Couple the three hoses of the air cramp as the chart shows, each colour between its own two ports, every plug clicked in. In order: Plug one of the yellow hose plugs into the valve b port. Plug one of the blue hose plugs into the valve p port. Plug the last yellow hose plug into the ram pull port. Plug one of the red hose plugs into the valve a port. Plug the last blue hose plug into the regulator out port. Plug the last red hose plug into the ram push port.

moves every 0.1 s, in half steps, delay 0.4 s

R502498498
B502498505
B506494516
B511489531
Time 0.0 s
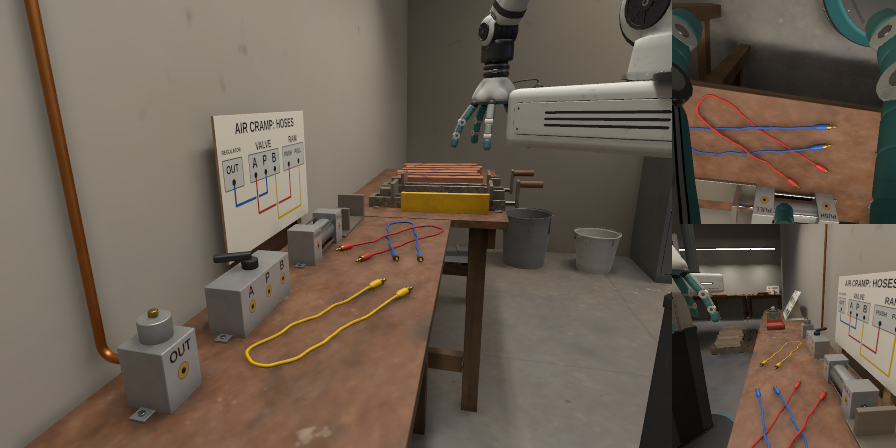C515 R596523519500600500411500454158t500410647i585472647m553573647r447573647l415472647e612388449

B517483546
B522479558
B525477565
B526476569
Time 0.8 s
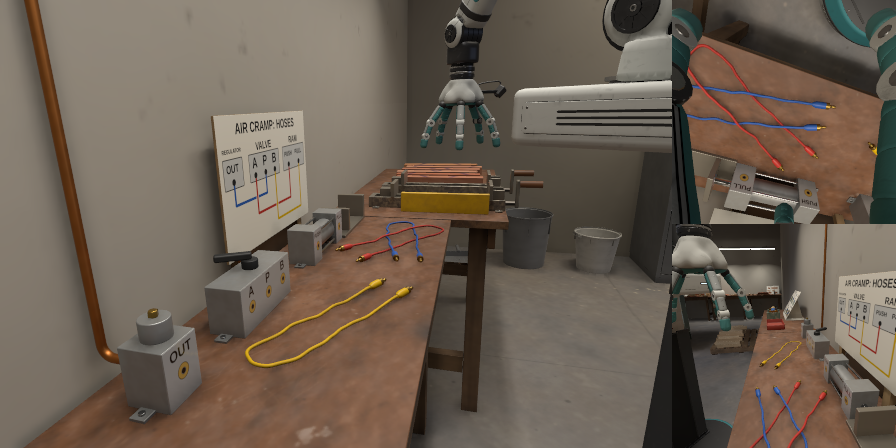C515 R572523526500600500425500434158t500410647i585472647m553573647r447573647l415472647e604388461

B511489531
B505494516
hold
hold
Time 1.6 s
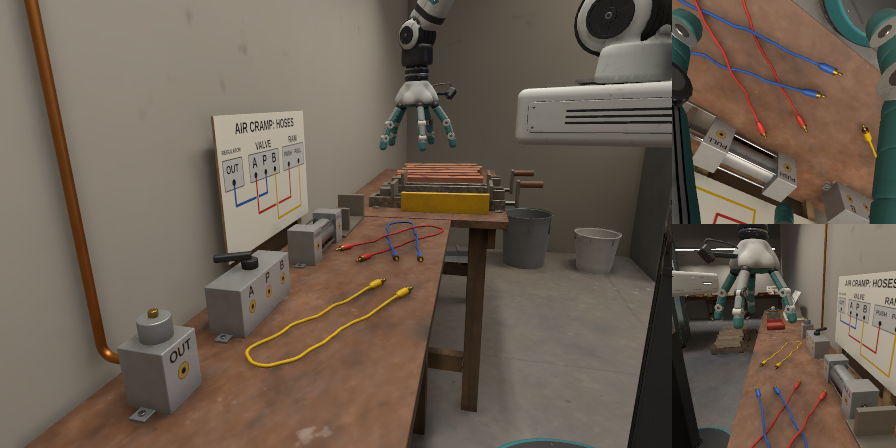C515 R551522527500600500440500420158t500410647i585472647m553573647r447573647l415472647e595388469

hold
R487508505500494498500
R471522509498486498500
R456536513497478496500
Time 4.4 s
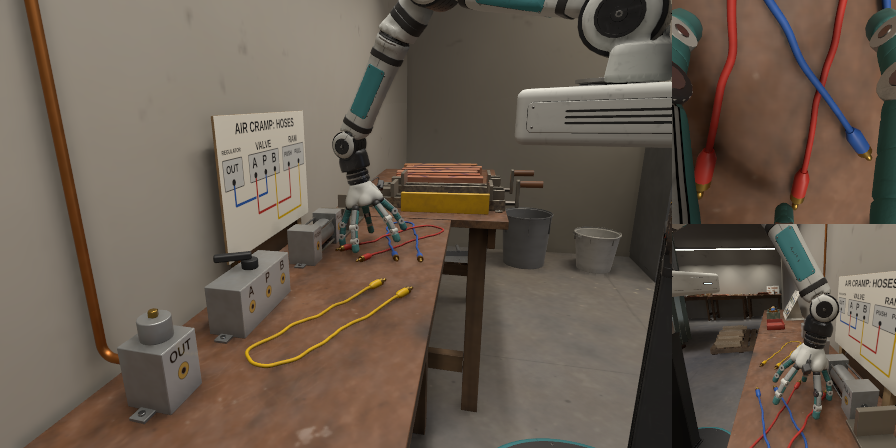C515 R523584525523597493499493400158t500410647i585472647m553573647r447573647l415472647e554439492

R502482498498500500500t500502500i498501500m499499500r501499500l502501500
R502468502t500505500i495502500m497496500r503496500l505502500
R502452502t500508500i492503500m495493500r505493500l508503500
R504440498t500510500i491503500m494492500r506492500l509503500
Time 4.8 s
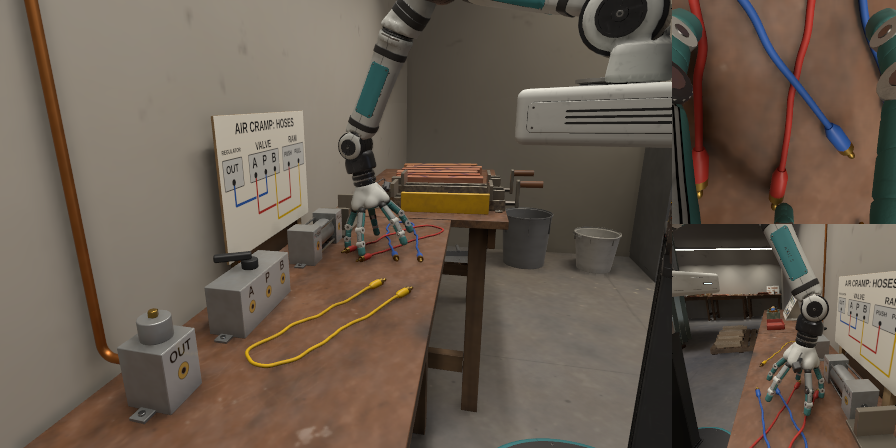C515 R526583520523597493499493400158t500410647i585472647m553573647r447573647l414472647e554436491

R504438497t500510500i491503500m494492500r506492500l510503500
R504460497t500507500i490503500m494492500r506492500l510503500
R502486498t500506500i490503500m494491500r506491500l510503500
Rt500505500i490503500m494491500r506491500l510503500
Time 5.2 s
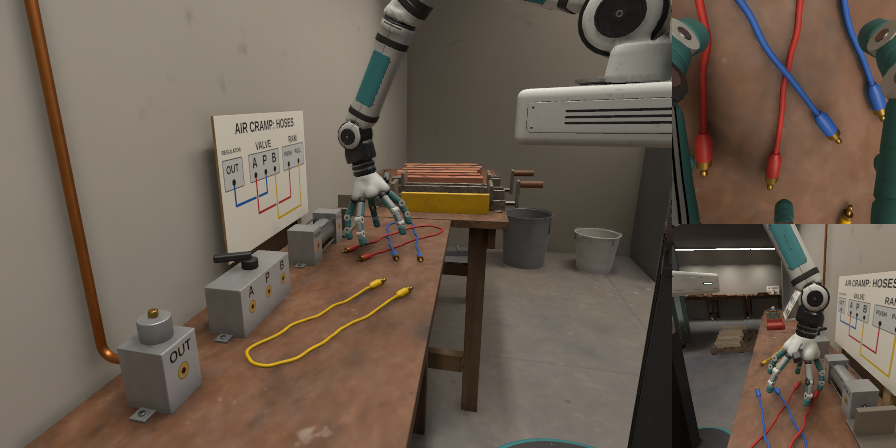C515 R526575520523597493499493400150t500417647i579475647m549567647r451567647l421475647e556431489

R502498500t500506500i490503500m494491500r506491500l510503500
Rt500507500i490503500m494491500r506491500l510503500
Rt500508500i489503500m493491500r507491500l511503500
R504498500t500508500i489504500m493491500r507491500l511504500
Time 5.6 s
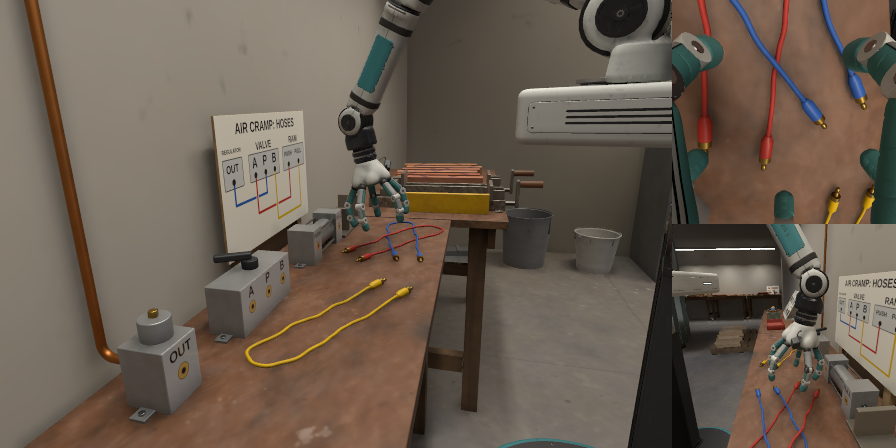C515 R527569519523597492499492400126t500427647i567478647m541557647r459557647l433478647e559425487

R504496500t500508500i489504500m493491500r507491500l511504500
Rt500509500i489504500m493491500r507491500l511504500
Rt500508500i489504500m493490500r507490500l511504500
Rt500509500i489504500m493490500r507490500l511504500
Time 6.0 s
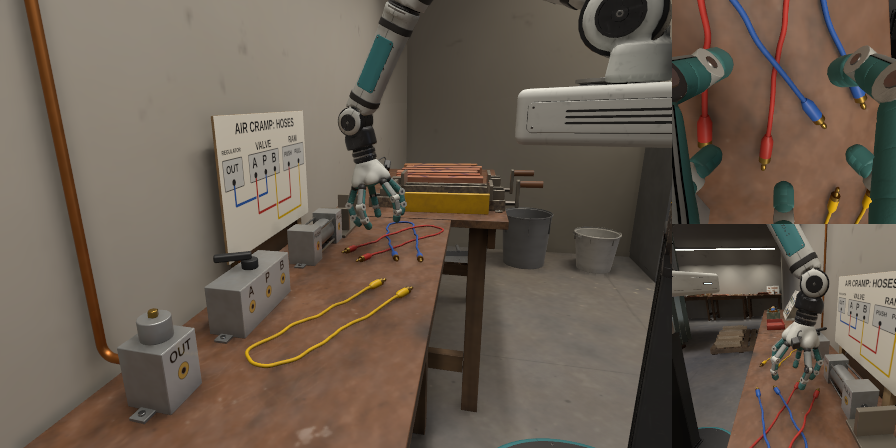C515 R527569519523597492499492400103t500436647i555482647m534546647r466546647l446482647e559424487

Rt500510500i489504500m493490500r507490500l511504500
Rt500511500i494502500m496495500r504495500l506502500
Rt500511499i494502499m497495499r503495499l506502499
Rt500511499
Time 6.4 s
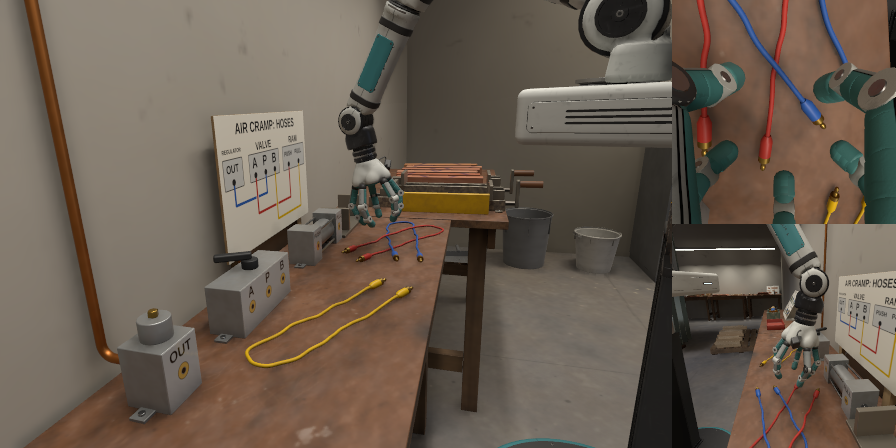C515 R527568520523597492499492400078t500446647i542487647m526535647r474535647l458487647e559424487

Rt500506500
Rt500505500m499499500r501499500l501500500
Rt500501500i499500500l501500500
R499496494502504502500t500508497i488504496m492490496r508490496l512504496
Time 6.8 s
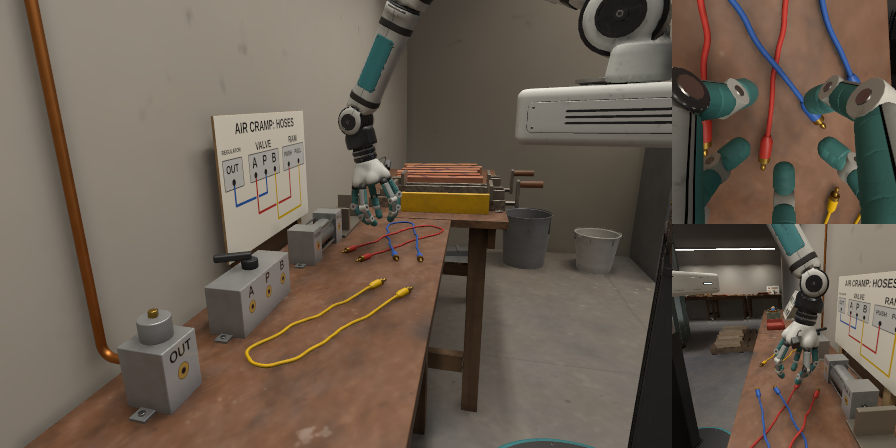C515 R527568520523597492499492400055t500461646i532490647m520527647r480527647l468490646e559424487

R494492485502512504500t500502500i500500501m499500500r501500500l500500501
R487488476503522508500t500507498i492502497m495493497r505493497l508502497
R479488471503530510500t500498502i505498502m504505502r496505502l494498502
R474490469503534512500
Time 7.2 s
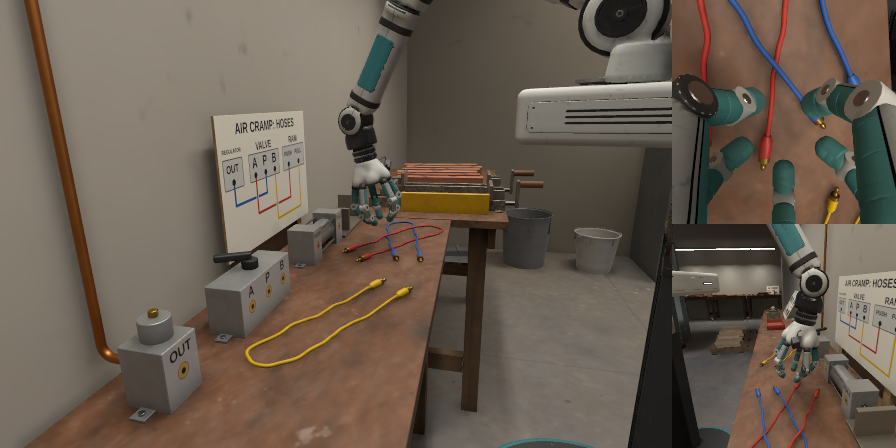C515 R527568519522597493498493400047t500466646i529491646m518525646r482525646l471491646e559424487

R472490468503536512500
R470492468503536512500t500499500i503499501
R469492472501536512500
R471492474501536510500
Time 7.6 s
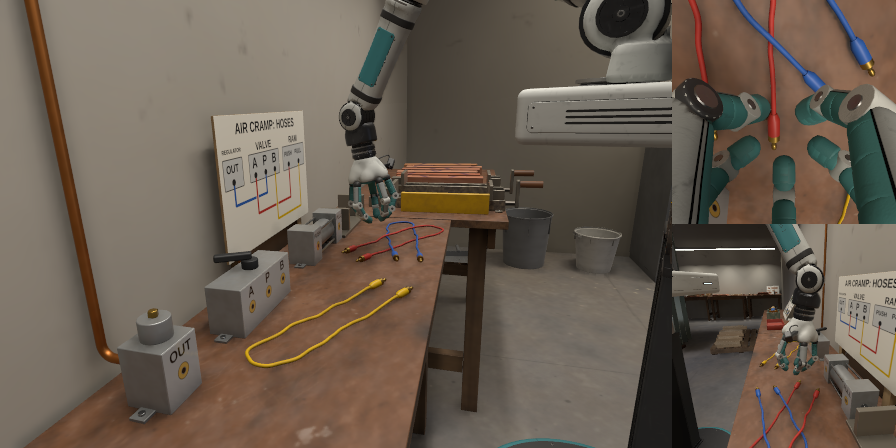C515 R521566513513599491478494403045t500468646i528491646m518524646r482524646l472491646e559420484

R471492476501536510500
R471494476501536512500
R470494478499536512500
R470494480499536510500
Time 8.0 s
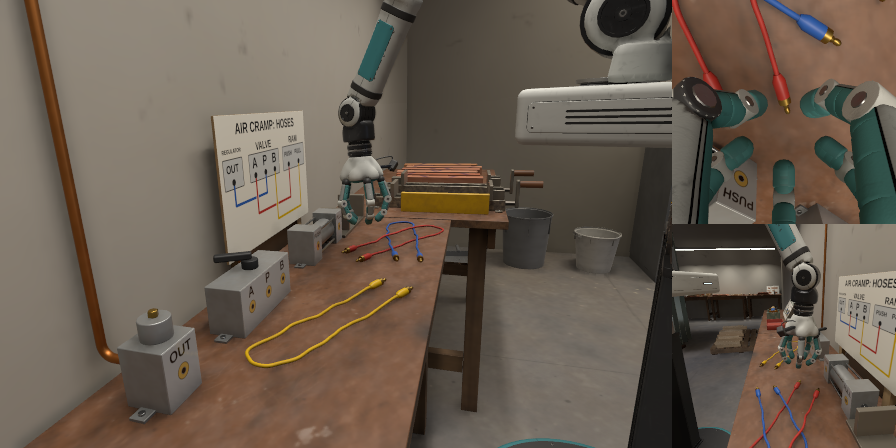C515 R515565507504599490456493411049t500467647i531490647m519526647r481526647l469490647e559418481

R470494482499536510500
R472494482499536510500
R472494482499536510500
R472494484499536510500
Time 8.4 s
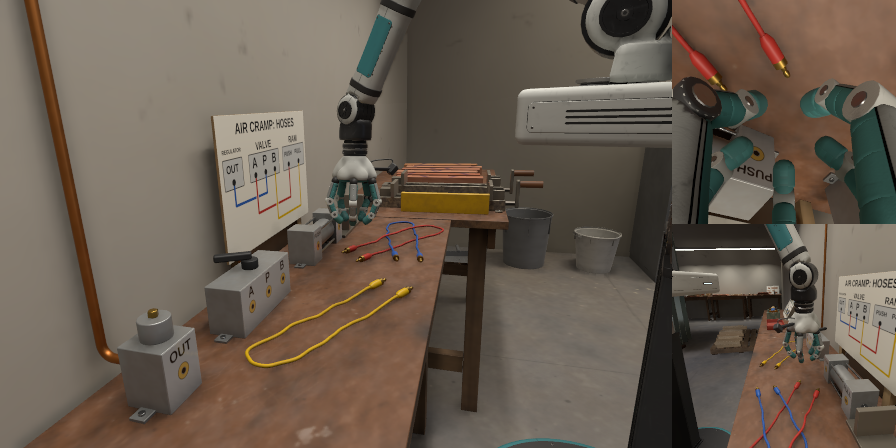C515 R507564502492599491431488428049t500467646i531490647m519526647r481526647l469490647e558416477

R473494487497536510500
R475494487497536510500
R475494489497536510500
R475494489497536510500
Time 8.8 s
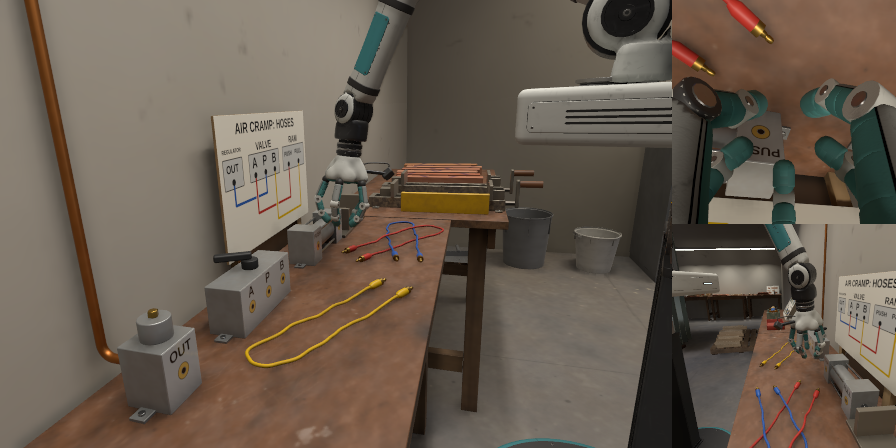C515 R499563498483598494415483450049t500467646i531490647m519526647r481526647l469490647e557415474

R477496491497536510500
R477496491497536510500
R479494491497536510500
R481494494497536510500
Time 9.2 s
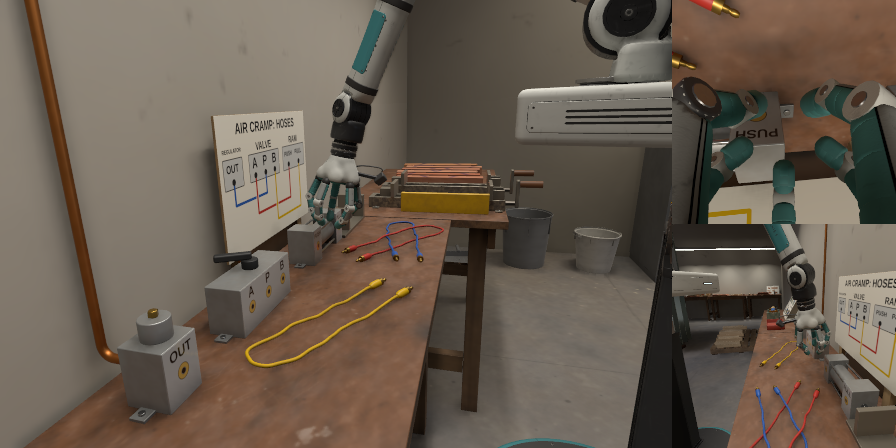C515 R494562496477597497407477472049t500467646i531490647m519526647r481526647l469490647e557415473

R481494494497536510500
R483496494495536509500
R483496494495536509500
R484496496495536509500
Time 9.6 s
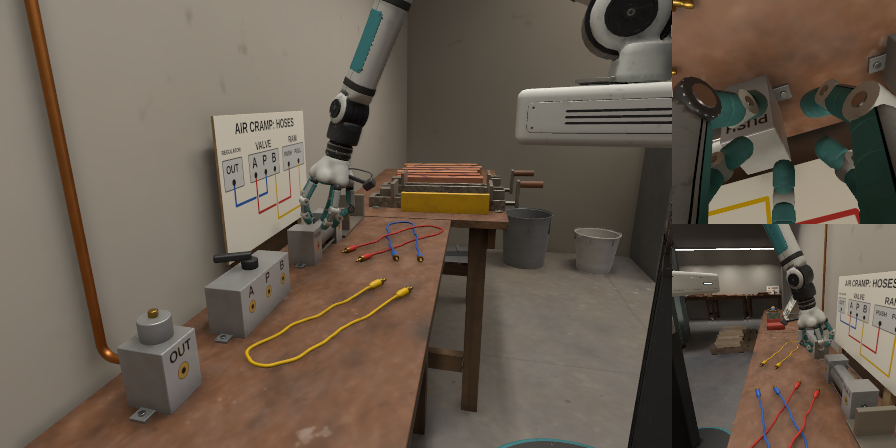C515 R488562494470595502405470499049t500467646i531490647m519526647r481526647l469490647e555415470

R486494496495536509500
R486496496495536509500
R486496498495536509500
R490496499495534509500
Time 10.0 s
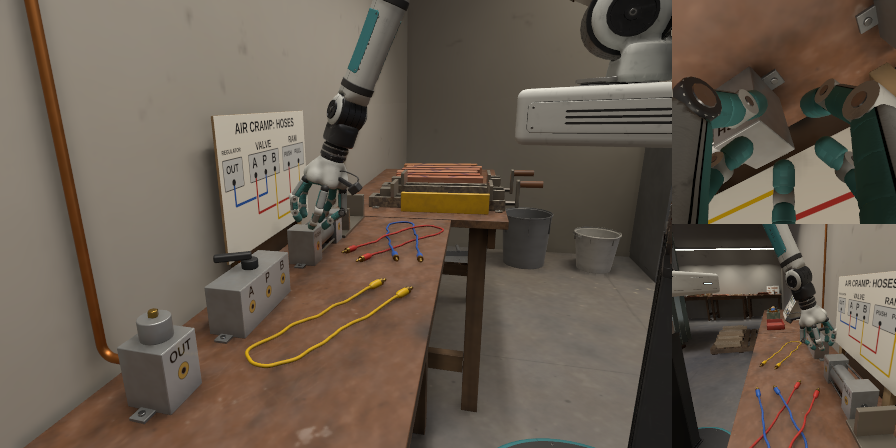C515 R483561493464593509412463530049t500467646i531490647m519526647r481526647l469490647e554415467

R492496499497534510500
R492496499497534508500
R492498499495534509500
R494498499495536509500
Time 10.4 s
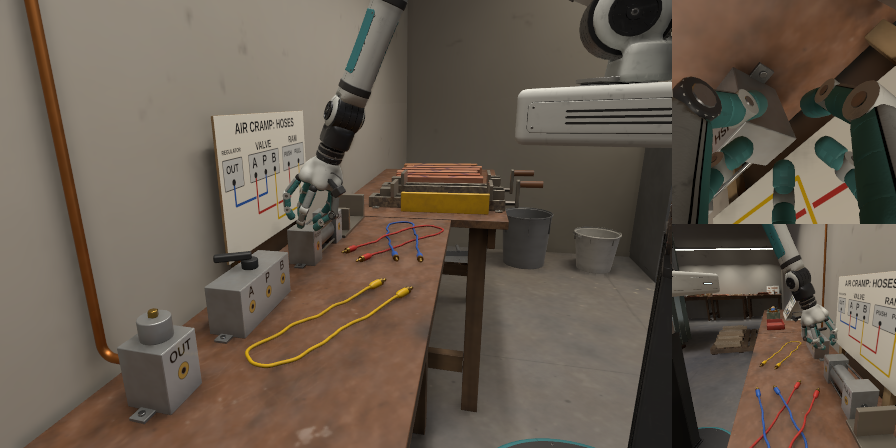C515 R480561493462591514424460551049t500467646i531490647m519526647r481526647l469490647e553415465

R496498498495536509500
R498498500495534509500
R498498500495536509500
R500498500495536509500
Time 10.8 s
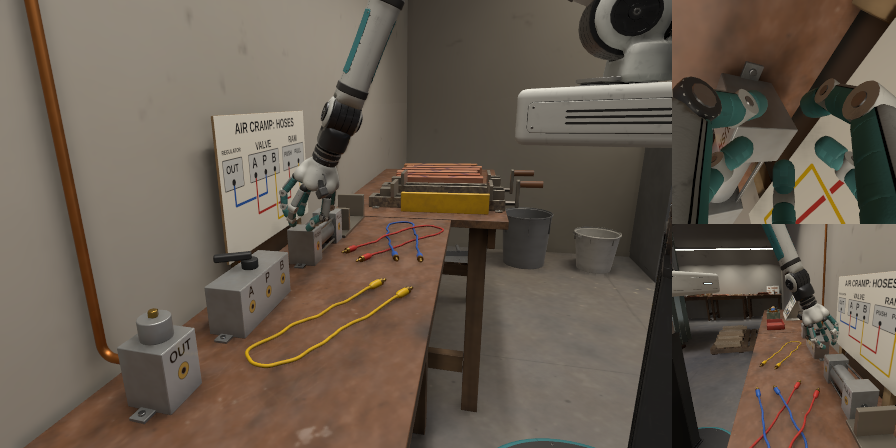C515 R478560493460589522443458570049t500467646i531490647m519526647r481526647l469490647e551416463

R500498500497536512500
R502498500497536512500
R504500498497536510500
R504500498497536510500
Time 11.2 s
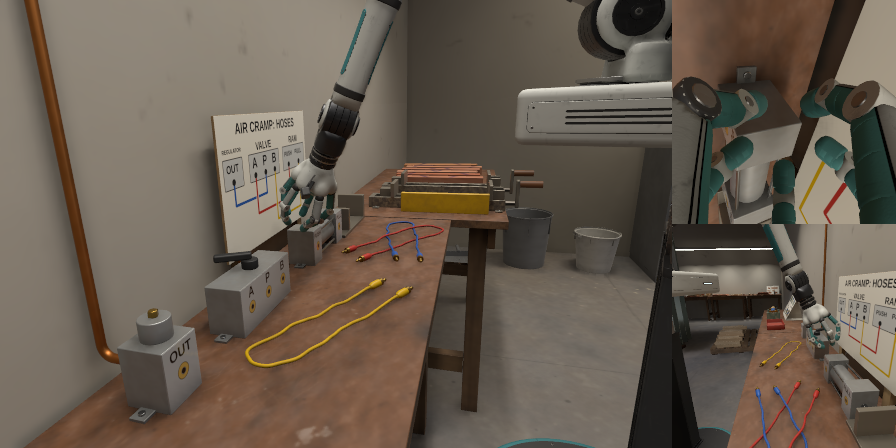C515 R477560492461588529467458584049t500467646i531490647m519526647r481526647l469490647e550417460

R504500498497536512500
R506500499497534512500
R508500499497534510500
R508500499497530508500
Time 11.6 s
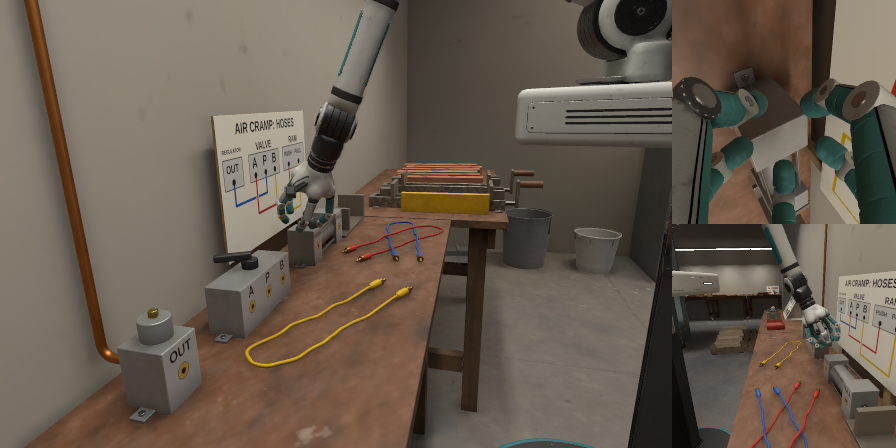C515 R477561493464585538499459591049t500467646i531490647m519526647r481526647l469490647e548418457

hold
R504498500500504502500
hold
hold
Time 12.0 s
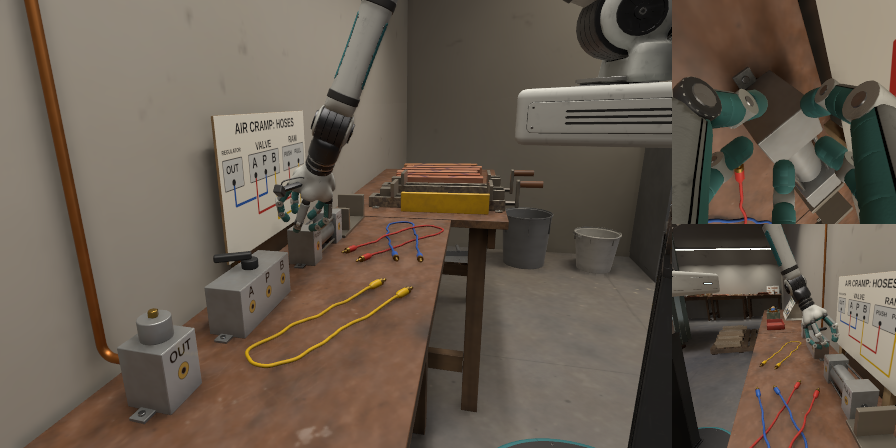C515 R478561492468584544524462589049t500467646i531490647m519526647r481526647l469490647e546419454

R506500499500514504500
R510502497499530510500
R513502495499536512500
R513500495497536512500
